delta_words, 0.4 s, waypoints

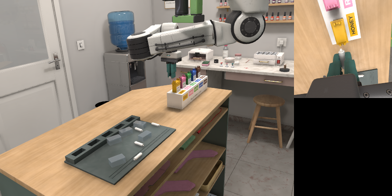R 107 342 1239, 0 100 0, 81 0 -59, 10. Base. Camera 531, -2 35 94, 100 6 0

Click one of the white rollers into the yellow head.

R right 26 down 11 away 34 ccw 4 close 10 B500500500
